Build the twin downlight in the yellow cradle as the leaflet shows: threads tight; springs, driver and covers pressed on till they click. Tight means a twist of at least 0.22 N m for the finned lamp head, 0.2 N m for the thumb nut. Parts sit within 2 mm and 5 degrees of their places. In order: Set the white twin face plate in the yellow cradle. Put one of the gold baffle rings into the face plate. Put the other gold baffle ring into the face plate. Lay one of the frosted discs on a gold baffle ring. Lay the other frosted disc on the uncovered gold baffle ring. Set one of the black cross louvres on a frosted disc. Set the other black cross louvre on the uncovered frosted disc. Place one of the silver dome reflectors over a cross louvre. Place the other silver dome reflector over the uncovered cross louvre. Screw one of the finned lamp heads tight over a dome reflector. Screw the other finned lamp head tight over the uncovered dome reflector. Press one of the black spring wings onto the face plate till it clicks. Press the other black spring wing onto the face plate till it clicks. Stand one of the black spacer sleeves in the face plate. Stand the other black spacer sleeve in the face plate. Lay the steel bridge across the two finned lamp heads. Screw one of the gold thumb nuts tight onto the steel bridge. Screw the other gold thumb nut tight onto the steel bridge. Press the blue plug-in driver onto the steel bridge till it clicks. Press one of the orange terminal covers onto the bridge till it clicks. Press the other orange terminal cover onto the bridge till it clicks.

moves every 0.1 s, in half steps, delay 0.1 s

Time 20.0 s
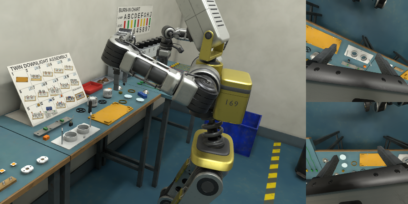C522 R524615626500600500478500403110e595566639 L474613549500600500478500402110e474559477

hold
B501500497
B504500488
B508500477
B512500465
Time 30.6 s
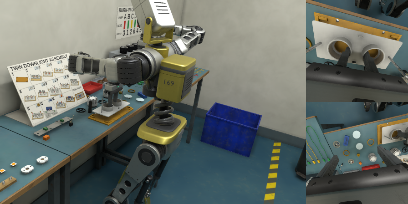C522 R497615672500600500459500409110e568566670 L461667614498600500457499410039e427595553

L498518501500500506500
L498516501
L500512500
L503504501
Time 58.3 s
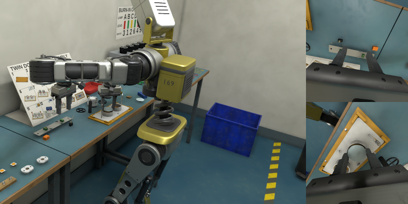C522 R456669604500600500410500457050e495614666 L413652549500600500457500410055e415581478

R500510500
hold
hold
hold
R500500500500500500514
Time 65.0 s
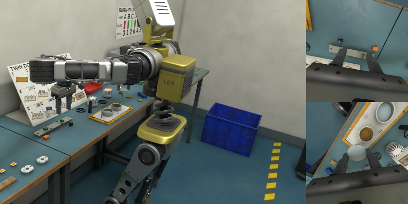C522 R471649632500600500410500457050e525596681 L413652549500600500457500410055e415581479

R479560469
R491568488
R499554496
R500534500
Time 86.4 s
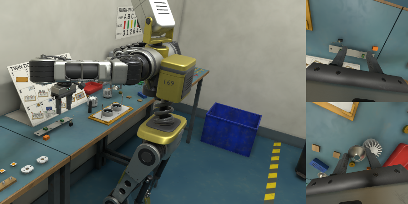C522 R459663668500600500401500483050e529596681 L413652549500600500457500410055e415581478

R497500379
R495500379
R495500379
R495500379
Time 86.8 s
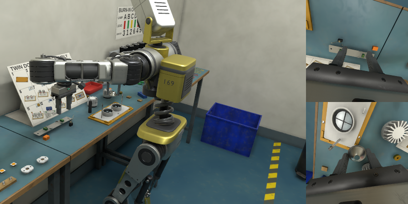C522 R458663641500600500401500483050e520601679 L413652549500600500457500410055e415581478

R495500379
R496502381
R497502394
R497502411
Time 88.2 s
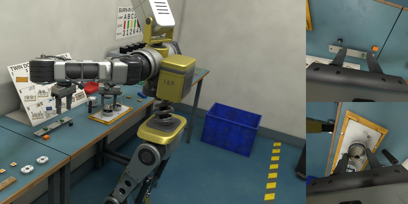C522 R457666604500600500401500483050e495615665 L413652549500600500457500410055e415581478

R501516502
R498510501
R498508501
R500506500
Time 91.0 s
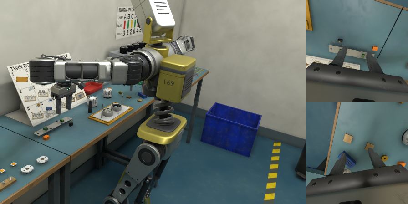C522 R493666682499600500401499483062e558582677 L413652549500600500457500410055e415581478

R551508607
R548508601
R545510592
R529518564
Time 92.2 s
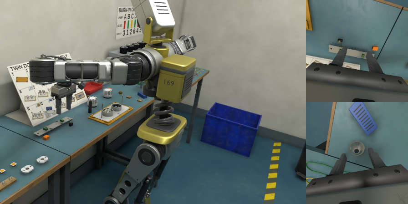C522 R507672712499600500401499483062e559581677 L413652549500600500457500410055e415581478

R500524500
R500526500
R500524500
R500518500
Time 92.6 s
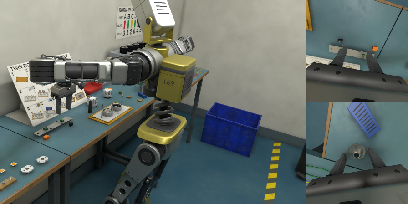C522 R507677711500600500401500483062e557583677 L413652549500600500457500410055e415581478

R500512500
R500506500
hold
hold
R500500500500500500460
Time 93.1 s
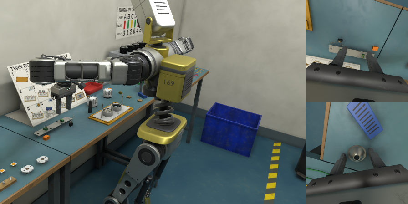C522 R507679711500600500401500483062e556584678 L413652549500600500457500410055e415581478

R500500500500500500460
R500502500500500500460
R500500500500500500490
R500500500500500500490
R500500500500500500490
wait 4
R499472498
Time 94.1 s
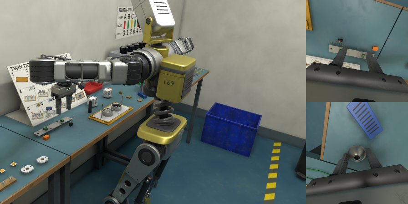C522 R507679711500600500401500483051e556584678 L413652549500600500457500410055e415581478

R494442491
R483428464
R469432433
R459448411
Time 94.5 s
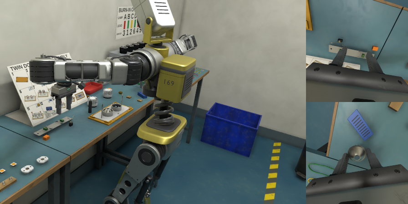C522 R504667706500600500401500483051e560580676 L413652549500600500457500410055e415581478

R452468399
R449476393
R449476391
R450476391
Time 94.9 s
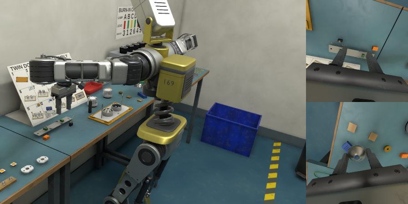C522 R494660684500600500401500483051e561578676 L413652549500600500457500410055e415581478

R451478392
R449478393
R449478393e433540520
R449476393e417538518
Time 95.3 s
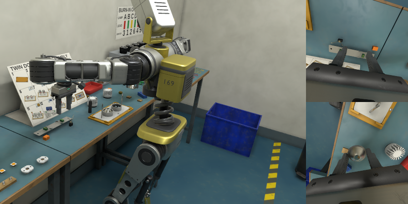C522 R484655663500600500401500483051e553585679 L413652549500600500457500410055e415581478

R449476393e402540513
R450478391
R450484395
R459508411
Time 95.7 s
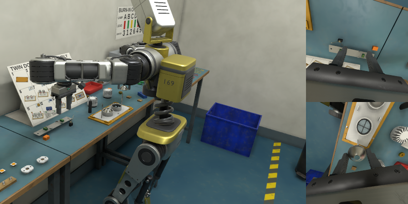C522 R472649636500600500401500483051e531594681 L413652549500600500457500410055e415581478

R469538433
R483564462
R492574486
R499562496
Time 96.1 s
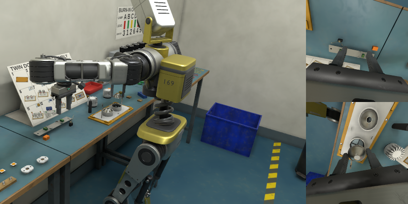C522 R466659624501600500401501483051e515604677 L413652549500600500457500410055e415581478

R500540500
R500518500
hold
hold
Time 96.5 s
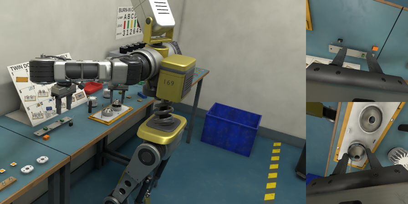C522 R466666624500600500401500483051e515608676 L413652549500600500457500410055e415581478

hold
R501510502
R501518502
R501516502501500502500
R500508500
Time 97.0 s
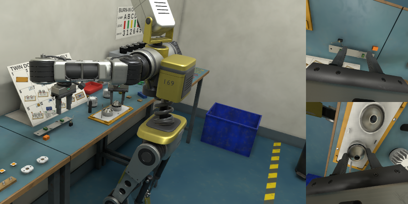C522 R466669624500600500401500483051e516608676 L413652549500600500457500410055e415581478

R500506500
R500506500
R500504500
hold
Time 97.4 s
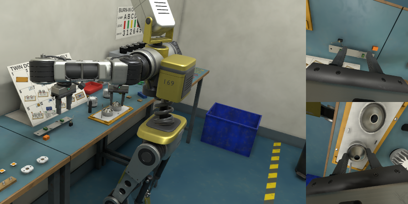C522 R466670624499600500401499483051e516609676 L413652549500600500457500410055e415581478

hold
R500500500500500500514
R500500500500500500509
hold
hold
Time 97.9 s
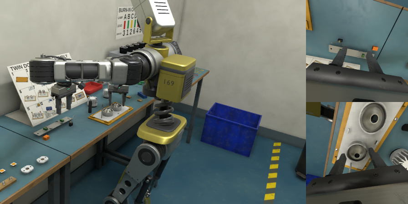C522 R466670624499600500401499483061e516609676 L413652549500600500457500410055e415581478

R498486501
R492462501
R471452507500484500500
R436462517500452500500
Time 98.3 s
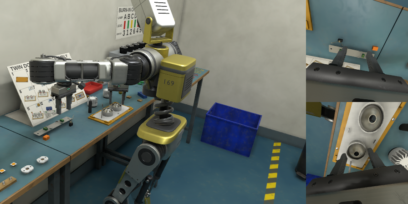C522 R465666624499600500401499483060e516608676 L413652549500600500457500410055e415581478

R408478523499432498511
R396490524500424500500
R396496524500424500500
R402498524502430499500
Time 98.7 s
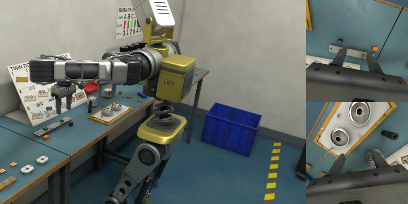C522 R448661629500600500418500442071e504604674 L412652549500600500457500410055e415581478

R424504519503446501500
R455516511501468502500
R481520505501484502500
R494512502
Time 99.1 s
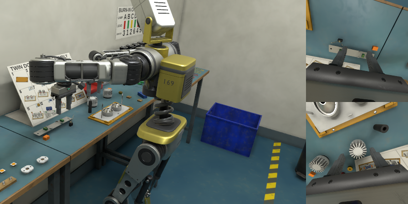C522 R431662633500600500448500415071e493603669 L412652549500600500457500410055e415581478

hold
hold
R500506500500482500500
R500516500500464500500
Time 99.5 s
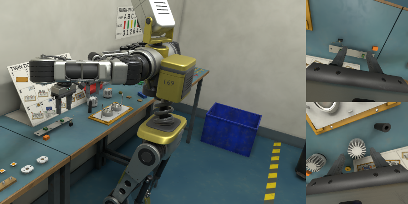C522 R430663633500600500450500413071e493604669 L413652549500600500457500410055e415581478

R500526500498474501500
R500534500
R500536500500498500500
R500534500
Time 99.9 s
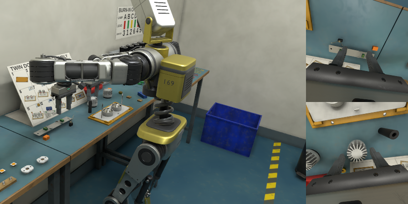C522 R430668633500600499465499406071e493605668 L413652549500600500457500410055e415581478

R500526500
R500516500
R500508500
R500502500500500500460
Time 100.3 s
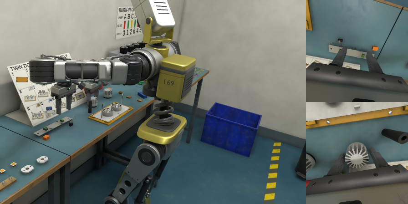C522 R430674633500600500466500406071e493607667 L413652549500600500457500410055e415581478

R500500500500500500460
R500500500500500500460
R500500500500500500490
R500500500500500500490
R500500500500500500490
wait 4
R502474499
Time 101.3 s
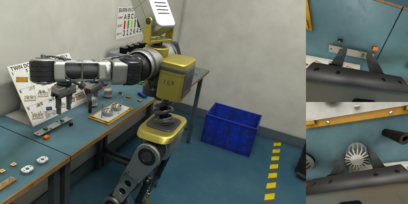C522 R430675633500600500466500406058e493608667 L413652549500600500457500410055e415581478

R506448493500498500500
R521432477500480500500
R541434456500460500500
R559454438500444500500
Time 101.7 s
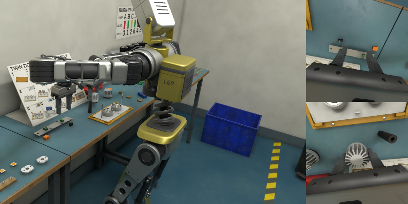C522 R432666630500600500472500404058e493604669 L413652549500600500457500410055e415581478

R571476425500434500500
R574486419502430499500
R569488423499432498500
R557496437499442498500
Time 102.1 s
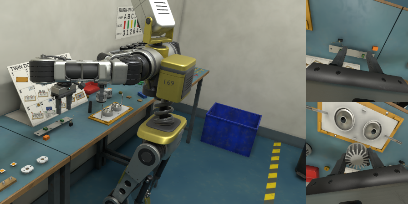C522 R447658615499600500518500402058e494602670 L413652549500600500457500410055e415581478

R544506453500456500500
R526518473500476500500
R510524487
R502518495
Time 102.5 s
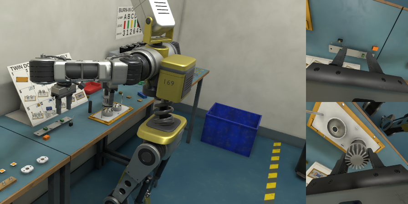C522 R457660605499600500549500413058e492603668 L413652549500600500457500410055e415581478

hold
R500500500500500500500
hold
hold
R498506501
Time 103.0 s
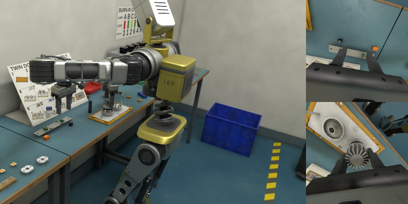C522 R457662604499600500550500413058e492605668 L413652549500600500457500410055e415581478

R498514501
R500514500500498500500
R500510500
R500508500
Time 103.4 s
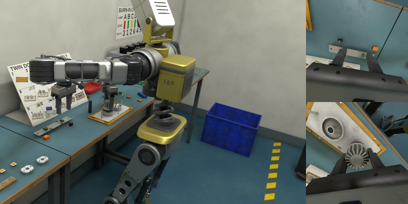C522 R457665604499600500550500413058e492606667 L413652549500600500457500410055e415581478

R500506500
R500506500
R500508500
hold
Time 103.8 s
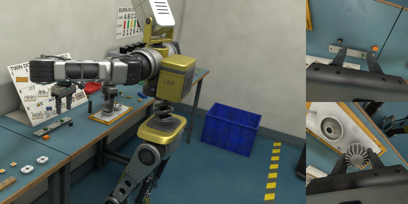C522 R457666604499600500550500413058e492606667 L413652549500600500457500410055e415581478

hold
R500502500500524500500
R500502500500552500500
R500502500500578500500
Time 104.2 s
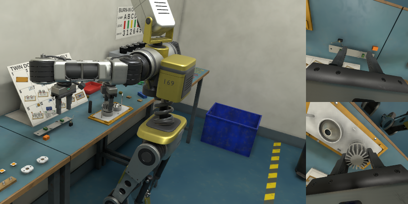C522 R456667604499600500539500408058e492607667 L413652549500600500457500410055e415581478

R502502499499600498500
R502502499499610498500
R500502500500612500500
R500502500500612500500
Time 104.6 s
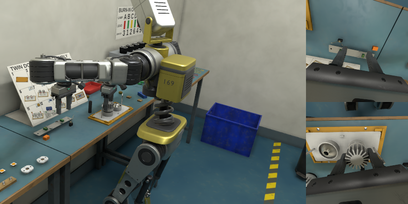C522 R457667604500600500467500406058e494611666 L413652549500600500457500410055e415581478

R500502500498612501500
R499502498498612501500
R499502498498612501500
R499502498498612501500
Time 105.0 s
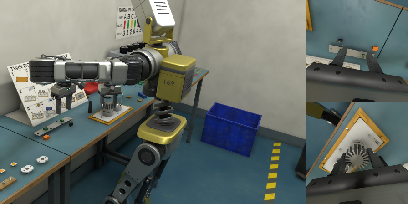C522 R457667604500600500407500462058e496617664 L413652549500600500457500410055e415581478

R499502498498612501500
R499502498498610501500
R500502500500610500500e510518492
R500502500500612500500e504510494
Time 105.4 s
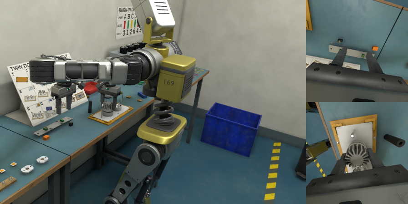C522 R457667604500600500410500543058e499623662 L413652549500600500457500410055e415581478

R498502501500612500500e502502499
R498502501500612500500e500500500
R498502501500612500500e500502500
R500502500500612500500e501500502
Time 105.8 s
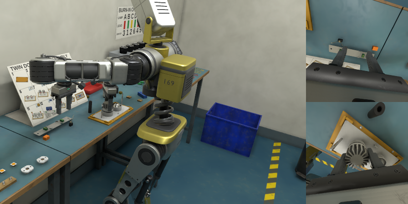C522 R456667604500600500473500596058e499624661 L413652549500600500457500410055e415581478

R500502500500612500500e504504499
R500502500500612500500e502502499
R500502500500612500500e502504499
R500502500500610500500e501500502
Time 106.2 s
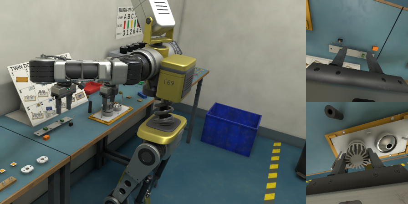C522 R456667604500600500554500584058e500624661 L413652549500600500457500410055e415581478

R500502500500610500500e503502501
R501502502500612500500e504502500
R501502502500608500500
R501502502500588500500
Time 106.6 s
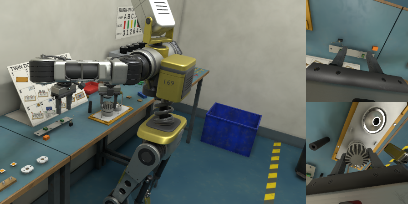C522 R456667604500600500599500517058e500624661 L412652549500600500457500410055e415581478

R501502502500564500500
R501502502500534500500
R501502502500512500500
hold
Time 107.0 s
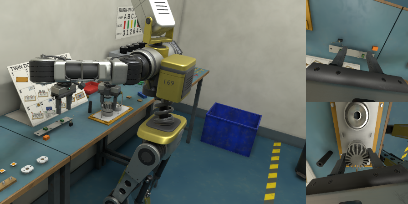C522 R456667604500600500597500478058e502628659 L413652549500600500457500410055e415581478

hold
R501502502500498500515
R501502502500498500509
hold
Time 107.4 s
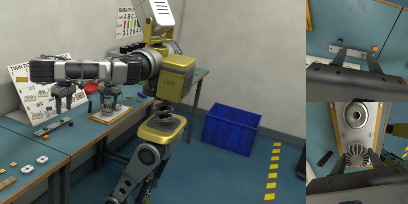C522 R457667605500600500597500477072e502628659 L413652549500600500457500410055e415581478

hold
R499500498501496502500
R499500498501476502500
R500498500500450500500
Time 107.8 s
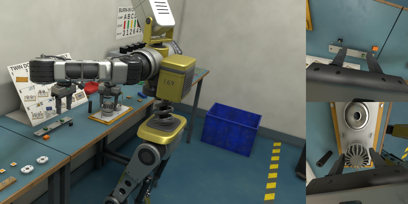C522 R457667604500600500598500481067e502628659 L413652549500600500457500410055e415581478

R500498500500422500500
R500498500500398500500
R500498500500388500500
R500500500500386500500
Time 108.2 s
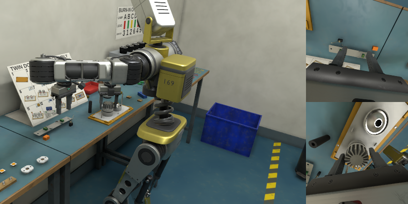C522 R457667604500600500590500543067e500624661 L413652549500600500457500410055e415581478

R500500500500386500500
R500500500500386500500e484466513
R500500500500388500500
R500500500500388500500
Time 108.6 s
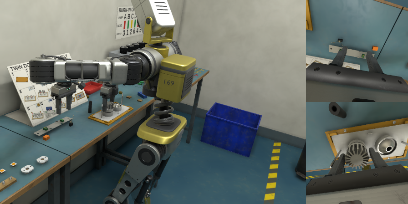C522 R457667604500600500526500596067e497617664 L413652549500600500457500410055e415581478

R500500500500386500500
R500500500500386500500
R500500500500386500500
R500500500500386500500
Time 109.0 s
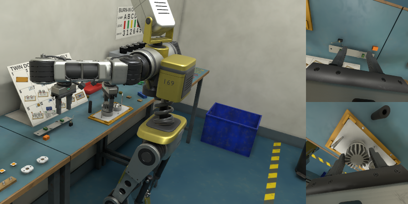C522 R457667604500600500444500583067e494611666 L413652549500600500457500410055e415581478

R500500500500386500500
R500500500500386500500
R500500500500386500500
R499500498500386500500
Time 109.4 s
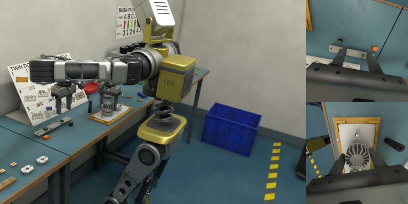C522 R457667604500600500401500512067e492606667 L413652549500600500457500410055e415581478

R500500500500386500500e488472503
R500500500500386500500
R500498500500386500500
R500498500500386500500
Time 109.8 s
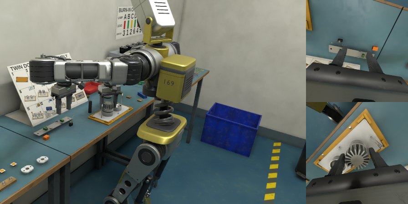C522 R457667604500600500426500432067e489600668 L413652549500600500457500410055e415581478

R500500500500388500500
R500500500500386500500
R500500500500386500500
R500500500500390500500
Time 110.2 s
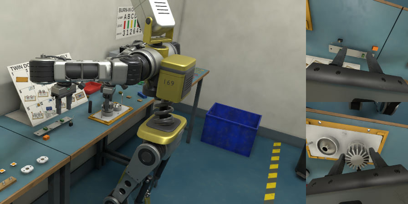C522 R457667604500600500492500400067e487595668 L413652549500600500457500410055e415581478

R500500500502410499500
R500500500500436500460e493482498
R500500500500466500460
R500500500500488500460
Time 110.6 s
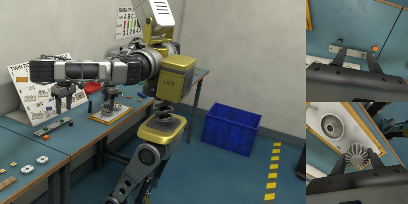C522 R457667604500600500559500419058e486591667 L413652549500600500457500410055e415581478

R500500500500498500490
R500500500500506500490
R500500500500526500490
R500500500500552500500
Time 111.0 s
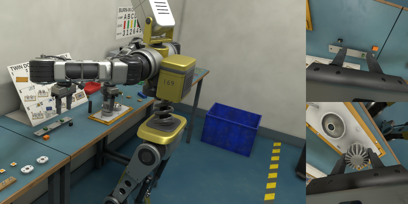C522 R457667604500600500557500418058e486591667 L413652549500600500457500410055e415581478

R500500500500582500500
R500500500500604500500
R500500500500614500500
R500500500500618500500
